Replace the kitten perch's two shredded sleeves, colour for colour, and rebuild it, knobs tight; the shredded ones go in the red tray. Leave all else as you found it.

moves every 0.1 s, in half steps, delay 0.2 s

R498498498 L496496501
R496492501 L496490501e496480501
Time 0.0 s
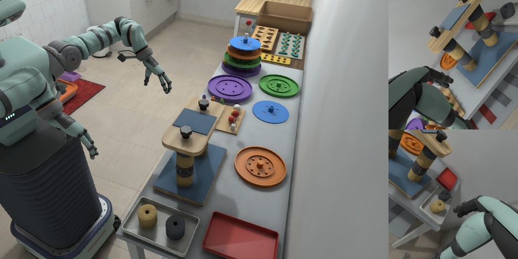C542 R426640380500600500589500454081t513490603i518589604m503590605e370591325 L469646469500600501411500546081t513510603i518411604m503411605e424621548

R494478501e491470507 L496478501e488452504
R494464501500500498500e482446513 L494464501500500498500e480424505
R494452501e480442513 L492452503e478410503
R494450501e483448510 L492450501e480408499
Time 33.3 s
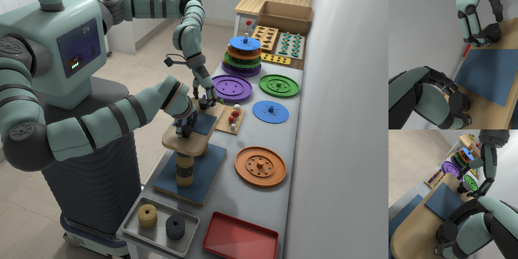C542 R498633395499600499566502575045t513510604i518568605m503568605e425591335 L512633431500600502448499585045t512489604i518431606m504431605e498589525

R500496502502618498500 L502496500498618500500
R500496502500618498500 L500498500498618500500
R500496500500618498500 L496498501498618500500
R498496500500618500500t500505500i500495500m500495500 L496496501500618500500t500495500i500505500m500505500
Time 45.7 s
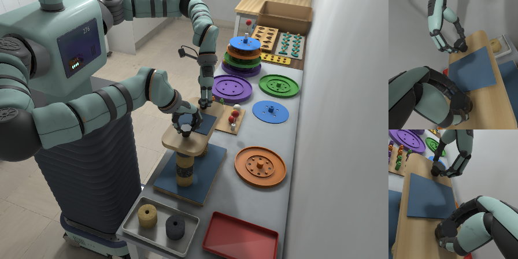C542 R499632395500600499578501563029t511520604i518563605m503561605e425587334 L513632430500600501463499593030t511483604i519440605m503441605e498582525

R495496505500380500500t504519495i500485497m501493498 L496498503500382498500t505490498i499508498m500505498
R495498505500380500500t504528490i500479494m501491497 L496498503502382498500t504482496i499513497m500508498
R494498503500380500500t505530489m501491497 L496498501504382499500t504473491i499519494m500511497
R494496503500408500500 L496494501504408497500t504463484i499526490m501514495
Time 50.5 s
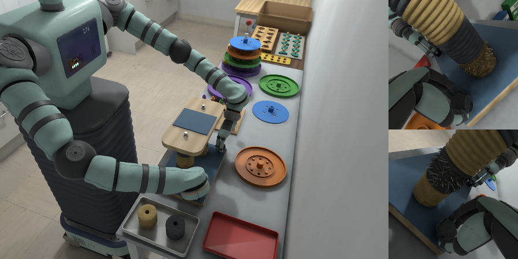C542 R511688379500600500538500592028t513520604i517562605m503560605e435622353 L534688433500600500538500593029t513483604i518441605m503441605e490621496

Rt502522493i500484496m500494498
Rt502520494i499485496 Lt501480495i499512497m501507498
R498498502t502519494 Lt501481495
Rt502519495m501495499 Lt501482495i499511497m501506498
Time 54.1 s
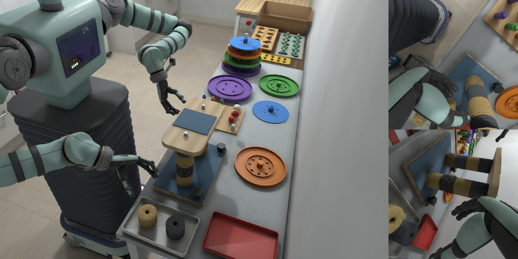C542 R470658364558564450565500576072t513497605i518581606m503581605e371612327 L490650443581526448533406504037t513485604i518435605m503436605e491617528

L481468420504494459500e487536373
L491474437504488469500
L498482458503488481500
L502492482501492492500
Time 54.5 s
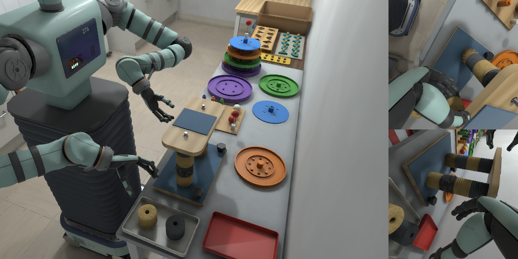C542 R470658364558564450565500576072t513497605i518581606m503581605e371612327 L485643427585504448506400501037t513485604i518435605m503436605e491623507

L500496498500496498500
hold
hold
hold
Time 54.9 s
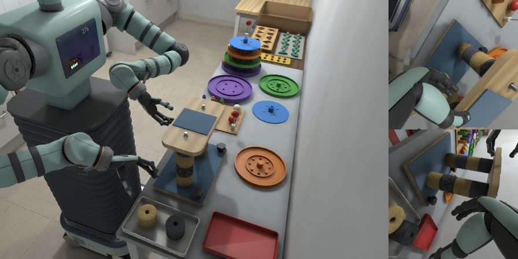C542 R470658364558564450565500576072t513497605i518581606m503581605e371612328 L486642423588500453500400500037t513485604i518435605m503436605e488626498

hold
L500498502
hold
L501498504
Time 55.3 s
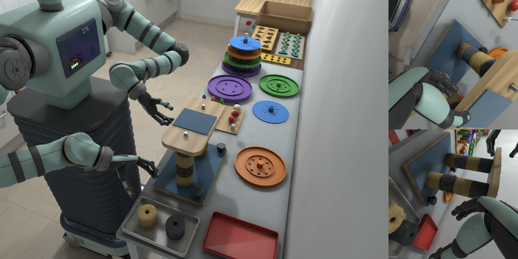C542 R470658364558564450565500576072t513497605i518581606m503581605e371612328 L486642423588500453500400500037t513485604i518435605m503436605e488626498

hold
hold
hold
L517498492
L536498481
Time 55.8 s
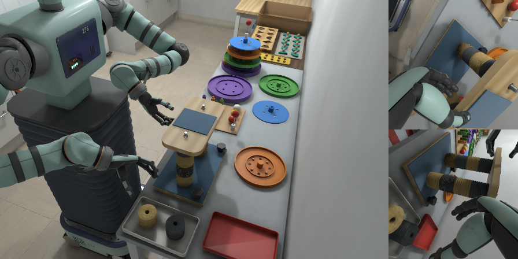C542 R470658364558564450565500576072t513497605i518581606m503581605e371612328 L486642423588500453500400500037t513485604i518435605m503436605e488626498

L543498476
L545498478
L546498482
L542496484t500498500i500503500m500502500
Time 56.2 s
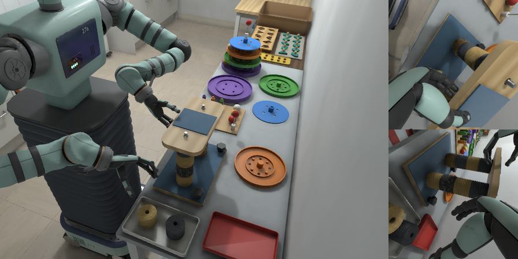C542 R470658364558564450565500576072t513497605i518581606m503581605e371612328 L494642418588500453500400500037t513485604i518435605m503436605e491619498

L537496487t500496500i500505500m500504500
L529496490i500505500m500504500
L516498496t500496500i500505500m500504500
Li500505500m500504500
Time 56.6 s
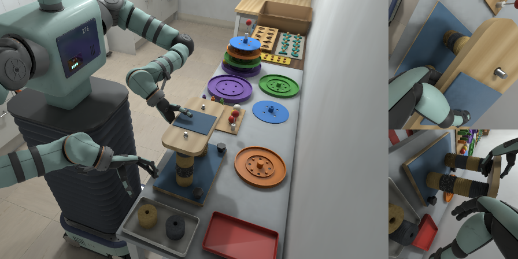C542 R470658364558564450565500576072t513497605i518581606m503581605e371612328 L503642414588500453500400500032t513483604i518439605m504438605e493615498

L500496502t500497500i500505500m500504500
Lt500497500i500505500m500504500
Lt500497500i500505500m500504500
Lt499497500i500501500m500504500
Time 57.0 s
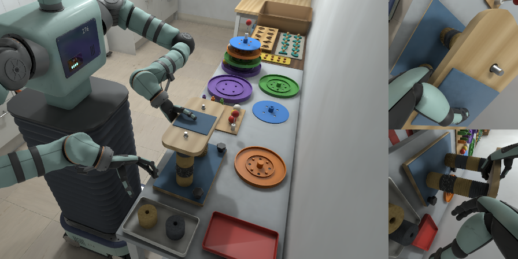C542 R470658364558564450565500576072t513497605i518581606m503581605e371612328 L505642414588500453500400500023t513480604i518444605m504443605e493615498

Lt499497500m500504500
Lt500496500m500499500
Lm500499500
Lt500499500i500503500m500502500
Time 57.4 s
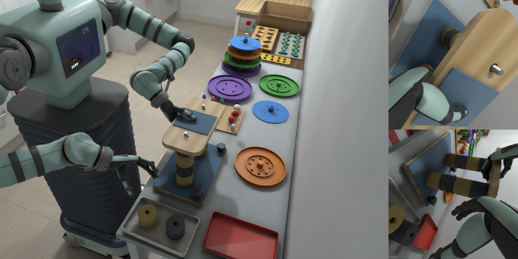C542 R470658364558564450565500576072t513497605i518581606m503581605e371612327 L505642414588500453500400500018t513477604i518445606m504446605e493615498

L498494502t501494498i499507498m500505499
L498480502t501488496i499511496m500507497
L498460502t501486495i499512496m500507497
L499450504
R499494506 L499444506
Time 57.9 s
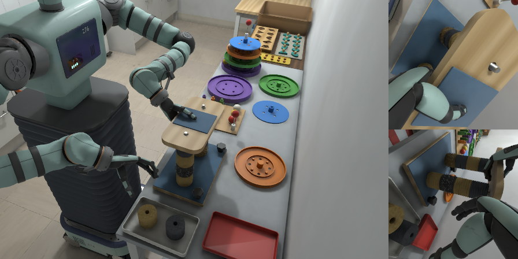C542 R470658364558564450565500576072t513497605i518581606m503581605e371612327 L505638414588500453500400500015t513474604i518446605m503447605e494613497

R500484518502498502500 L504440514i500512496
R505472536505494505500 L512444527
R510458555505492509500 L527464551
R517448566507492509500 L539486575
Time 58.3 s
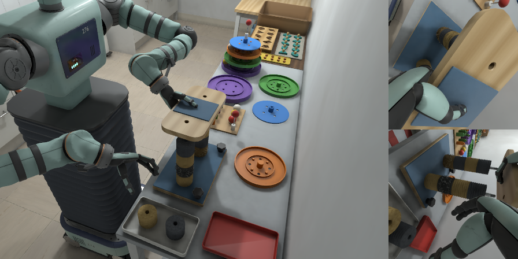C542 R470656366558565451564500577072t513497605i518581606m503581605e372612327 L505628415588500452500400500015t513474604i518447605m503447605e495609498

R526446575507492509500 L544496589
R533450578507494509500 L547498592
R541458575507494507500 L547498592
R548464570505494507500 L547496590
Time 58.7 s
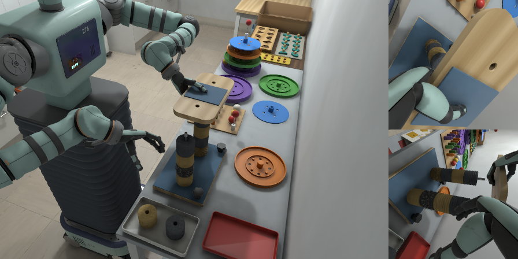C542 R475646381556572458560500580072t513497605i518581606m503581605e385611326 L514626431588500452500400500015t513474604i518447605m503447605e497605515

R553470563505496505500 L547496590
R552476557503496504500 L547496590
R540484543 L545496591
R524488529502498500500 L545496591
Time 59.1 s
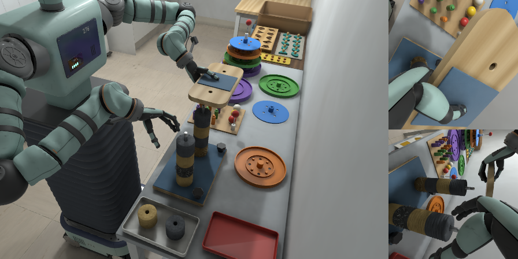C542 R486640396553576463557500582072t513497605i518581606m503581605e407615332 L525626451588500452500400500015t513474604i518447605m503447605e493600538

R510492515 L542496585
L539496577
L530496558
L519496538
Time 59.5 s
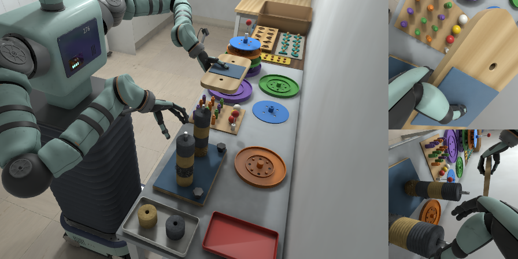C542 R491638401553576464556500583072t513497605i518581606m503581605e418616337 L536626473588500452500400500015t513474604i518447605m503447605e481591561

L509496519500498500500
hold
hold
hold
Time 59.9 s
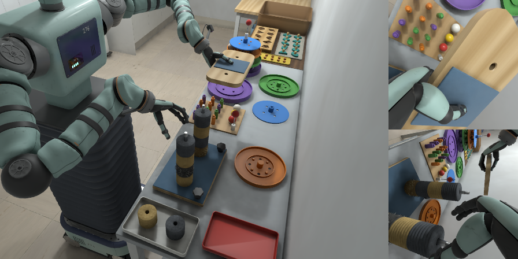C542 R492638401553576464556500583072t513497605i518581606m503581605e417616337 L539626479588500453500400500015t513474604i518447605m503447605e478589564

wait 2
L496496499
R496498499 L495496497
hold
R498496498 Lt500487496
R498496498
